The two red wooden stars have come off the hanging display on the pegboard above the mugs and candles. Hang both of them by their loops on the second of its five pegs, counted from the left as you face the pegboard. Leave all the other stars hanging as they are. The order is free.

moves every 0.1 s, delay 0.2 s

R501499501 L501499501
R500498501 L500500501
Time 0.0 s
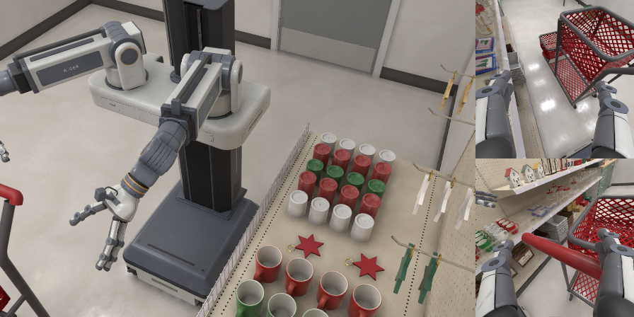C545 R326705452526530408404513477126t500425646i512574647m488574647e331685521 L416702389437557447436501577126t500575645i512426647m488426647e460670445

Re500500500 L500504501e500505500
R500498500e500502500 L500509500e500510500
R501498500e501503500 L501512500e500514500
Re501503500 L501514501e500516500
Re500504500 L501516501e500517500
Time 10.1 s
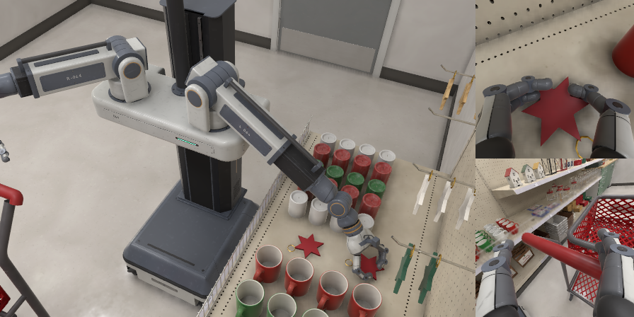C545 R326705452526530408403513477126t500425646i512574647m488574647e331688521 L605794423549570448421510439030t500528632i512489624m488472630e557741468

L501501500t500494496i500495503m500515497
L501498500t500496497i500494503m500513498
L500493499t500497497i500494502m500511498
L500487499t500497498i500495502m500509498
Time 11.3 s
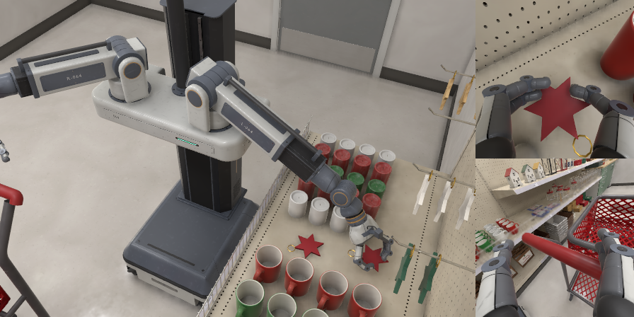C545 R326705452526530408403513477126t500425646i512574647m488574647e331688521 L605782424549571449418516445032t500529630i512487628m488474632e557729468

L497484504509507495500t500496499i500497502m500510497
L498487503507506496500m500509497
L499490503505505497500t500494498
L499494503t500491496i500501499m500511496
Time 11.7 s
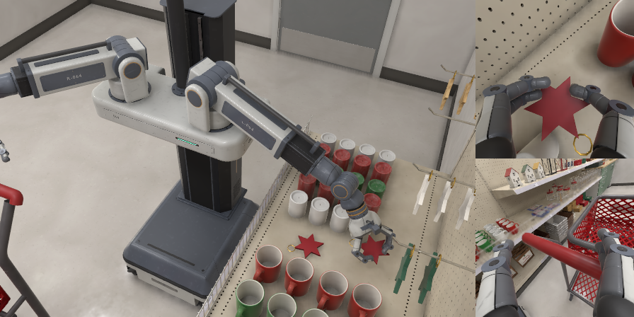C545 R326705452526530408403513477126t500425646i512574647m488574647e331688521 L604774426548574454413532461032t500530631i512486629m488474632e556721468

Lt500488495i500504498m500513495
L500499500500500500500i500505498m500514494
hold
Lt500490496i500501500m500514494
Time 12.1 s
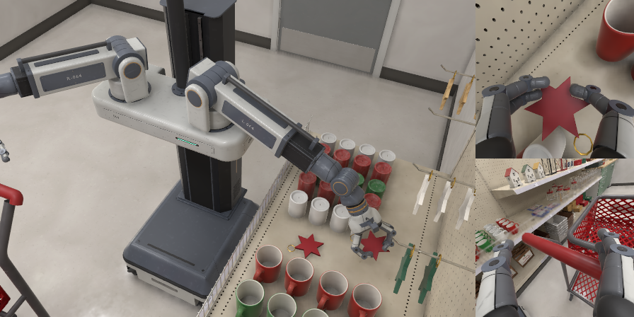C545 R326705452526530408403513477126t500425646i512574647m488574647e331688521 L604772427548575455413536467032t500530631i512486629m488474632e555719468

Lt500492497i500498501m500512495
L499497502501501499500t500495498i500496502m500510496
L499493503504503498500t500492496i500498501m500512495
L498489504506505496500t500489495i500501499m500514494
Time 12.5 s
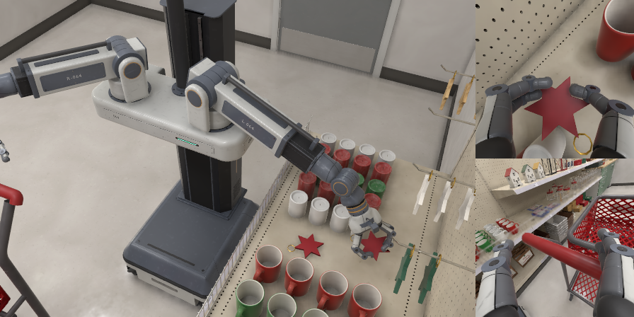C545 R326705452526530408403513477126t500425646i512574647m488574647e331688521 L604772427548575455413536467031t500529631i512488628m488474633e555719468

L497486506508507495500
L497483507510508494500i500502499
L496480508512509493500
L496480509513510493500
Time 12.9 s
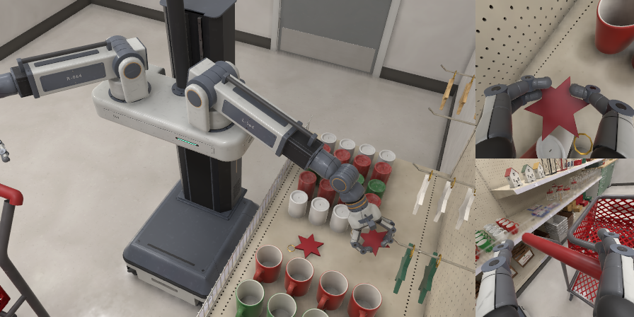C545 R326705452526530408403513477126t500425646i512574647m488574647e331688521 L603767429549576458413544479031t500529631i512488628m488474632e554715469

L496479509514510493500
L496479508514510493500
L495479508514510493500
L496479509514511493500
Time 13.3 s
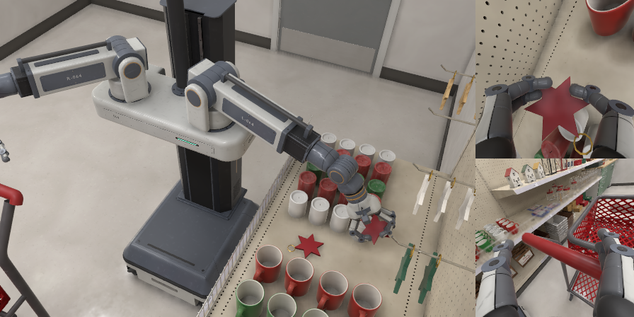C545 R326705452526530408403513477126t500425646i512574647m488574647e331688521 L601759432552579466417555501031t500529631i512489628m488474632e551708468

L496479509514511493500
L495479509514510493500
L495479508514510493500
L496479508514510494500
